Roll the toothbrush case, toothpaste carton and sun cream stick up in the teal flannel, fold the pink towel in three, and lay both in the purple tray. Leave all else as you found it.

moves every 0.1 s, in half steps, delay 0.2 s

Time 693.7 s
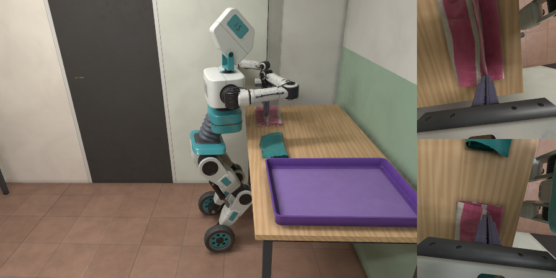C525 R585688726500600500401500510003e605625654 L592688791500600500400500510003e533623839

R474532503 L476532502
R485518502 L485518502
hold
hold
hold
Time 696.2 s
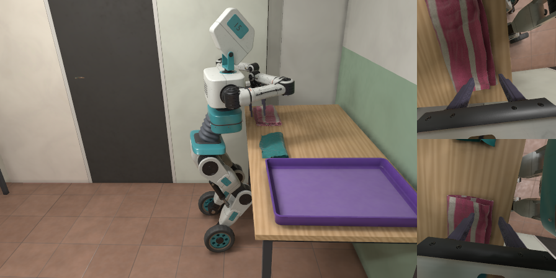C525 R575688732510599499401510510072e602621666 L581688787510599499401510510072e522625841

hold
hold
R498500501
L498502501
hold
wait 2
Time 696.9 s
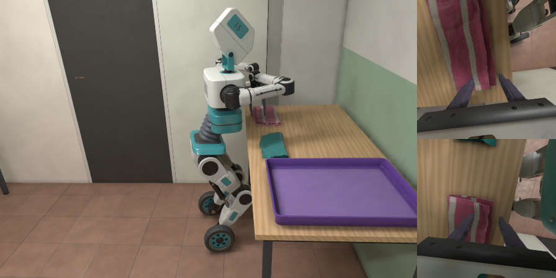C525 R575688732510599499401510510072e602621666 L581688787511599499401511510072e521625842

R507516500500496500507 L501516502500496500507
R514534501500494500500 L501534502500494500500
R513544499500496500500 L501544502500496500500
R507544500 L500542500500498500500
R503532501 L500532500
R500520500 L500520500
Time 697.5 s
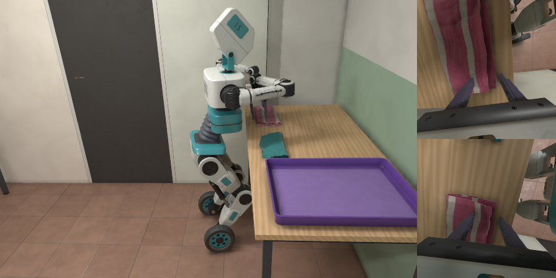C525 R578695732510599499401510507079e603625665 L581695788510599499401510507079e521627842

L500510500
R502504499500498500492 L500502500500500500492
R504502500 L504502500
R507500500500500500484 L509502499500500500484
R509500499 L509502499
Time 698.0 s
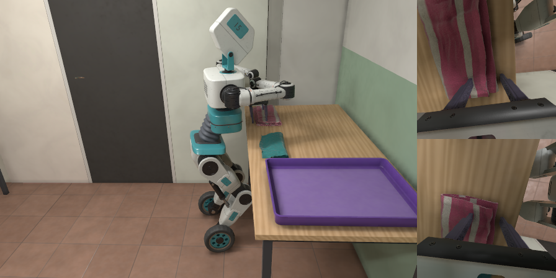C525 R578699732510599499401510506079e603627665 L581699788511599499401511507079e522627842

R511502498500500500492 L509502499500500500486
R511502498 L509502499
R509502499500500500490 L509502499499500503490
R509502499500500500490 L509502499499500503490
R509502499501500502493 L509502499500500500493
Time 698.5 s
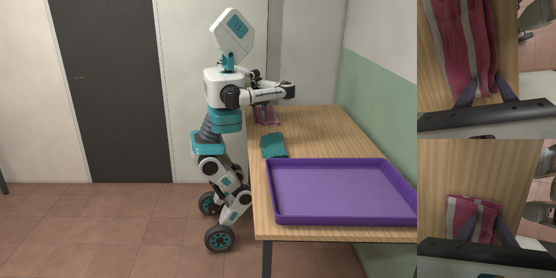C525 R581699732511599499401511506045e603626664 L584699787511599499401511507046e524627841

R510502501 L511502498
R509502499498500501492 L509504499501500502492
R511502498 L510504501
R511504498500500500492 L510504501500500500492
R512504500 L510504501
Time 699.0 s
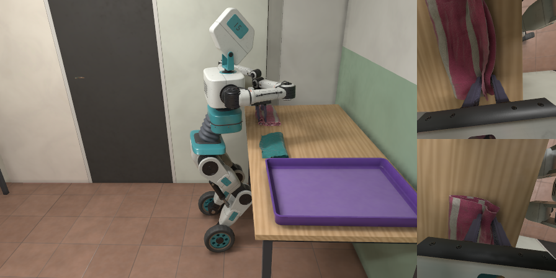C525 R583699732510599499401510506029e603626663 L586699787511599500401511507030e526627841

R509504499500500500490 L509504499500500500490
R513504499500500500490 L513504499500500500490
R515504498500500500493 L513506499499500503493
R512504497498500501493 L512506500499500503493
R511504498498500501495 L507506500500500500495
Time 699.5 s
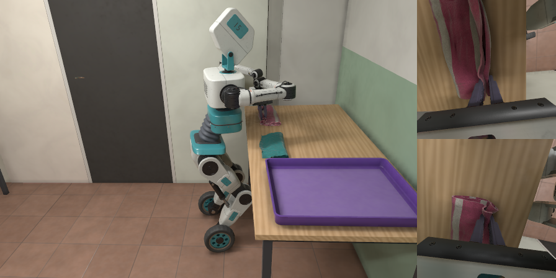C525 R586698732511599500401511506010e604626661 L589698787511599499401511506011e529627840

R506504499500500500495 L505506501500500500495
R503504498500500500495 L504508500500500500495
hold
hold
R502484499 L501486502
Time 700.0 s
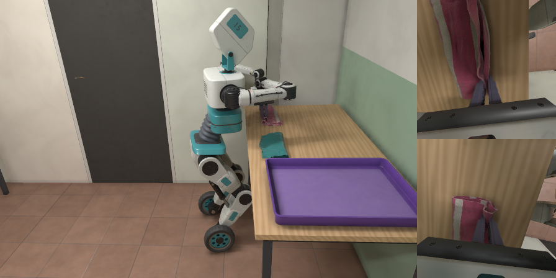C525 R587698732510599500401510506009e604626661 L590698787511599499401511507010e530627840

R499462498e499490498 L501464502e497478499
R500444500499500498500e498470504 L503446501
R504432500498500497500 L507430500500500496500
R515420498498500492500 L516420500500500493500
R524414498499500491500 L524414498501498490500
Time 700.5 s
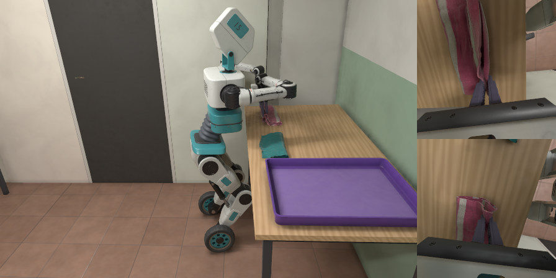C525 R587689732511599500401511506009e604620661 L591689787511599499401511507010e529623840

R535414493499498491500 L533414493501498490500e519470493
R548420486498498489500 L541420488499498491500e530462487
R563438473499496491500e495454464 L554436473500494493500e552466482
R576456460499492494500e497458444 L563456461500492493500e567470473
R585474451500488496500e502482436 L567476452500490496500e572472465
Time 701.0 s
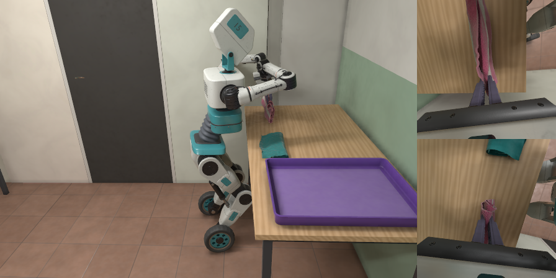C525 R597667730519598499402519505009e602607656 L599667785519598499402519505010e537615837

R587488447499488498500e505504437 L568488449499488498500
R589494446499488498500e504510442 L567492447499488498500
R589494446499488498500 L568492446501488497500
R590492448499488498500 L568494446501486497500
R590492448499488498500 L567494445501486497500
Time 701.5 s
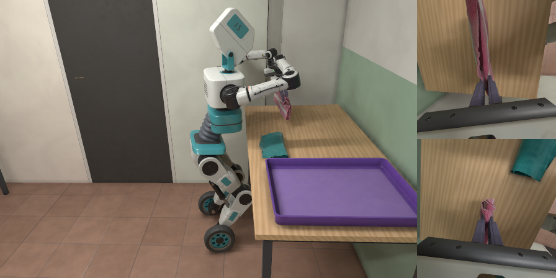C525 R620661716520598501402520496009e603607639 L617661771520598501402520496009e558608824

R589494446499486498500 L567494445499488498500
R589494446499486498500 L568494446499488498500
R590492448499488498500 L568494446498486497500
R588492449499488498500 L568494446500486496500
R588492449501486497500 L570494445501486497500
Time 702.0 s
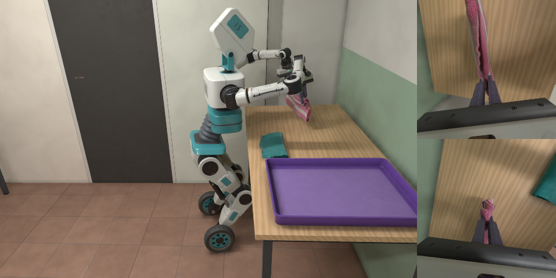C525 R645659701520598503403520485009e602609631 L636659755519598503403520485009e575605806

R590492448501486497500 L569494444499486498500
R590492448499488498500 L567494445499488498500
R584492454499488498500 L565494448501488497500
R567494461498488497500 L553494460501490497500
R548496472498492497500 L540496472501492497500
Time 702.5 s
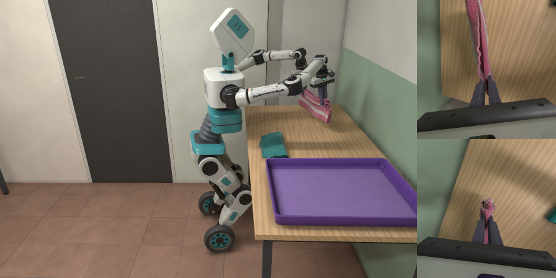C525 R667657687519598506405520476009e603610632 L653657740519598505405520475009e584604786

R525496488 L521498488
R508498498499498498500
hold
L501500502
hold
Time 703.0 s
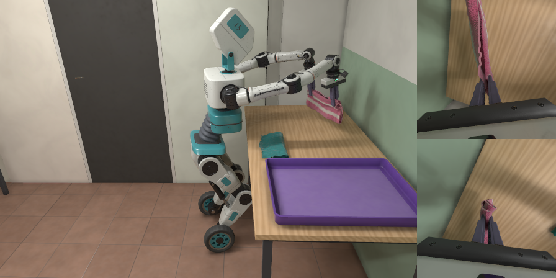C525 R678656681520598506407521471009e603610638 L661656734520598507407521471009e587605771

hold
B496500497
B489500490
B480500482
B472501474
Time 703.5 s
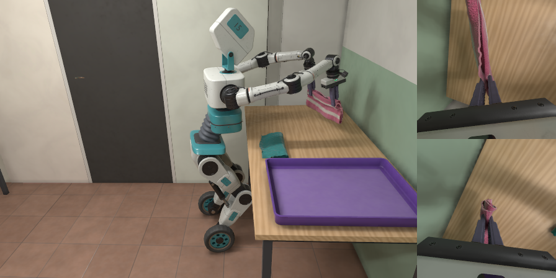C525 R677657680519598506406520471009e600610637 L661657733520598506406521472009e586605770

R498498497 L499498498 B464501466
L499498498 B457502459
R498498497 B450502453
B444502448
B440503444
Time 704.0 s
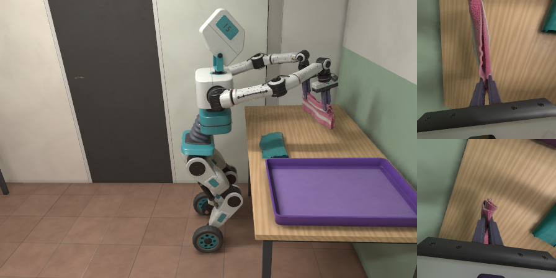C525 R654657658520598504404521483009e569610623 L644657712520598504404521483009e573605757

R499498498 L499498498 B437504440
B434504437
B432504436
B432504436
B433504436
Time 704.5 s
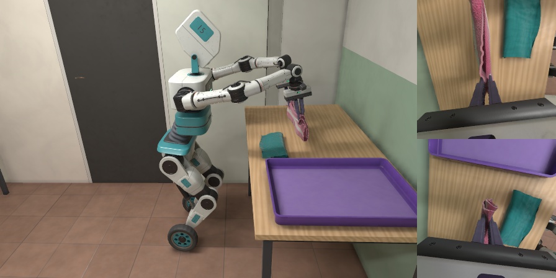C525 R605656625521598499402521504009e513610610 L608656680521598499402521504009e548605739

B434504438
B437504441
B441503445
B447503449
B453502455
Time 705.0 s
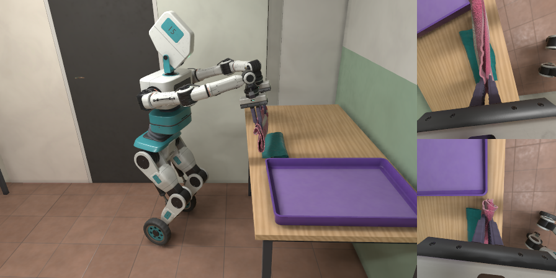C525 R547656604520598494406521527009e456610612 L563656657520598494406521527009e520605729

L501502502 B459501461
B466501468
R503500501 L501500502 B475501476
L504500502 B483500484
R505502501 L505502501 B492500492
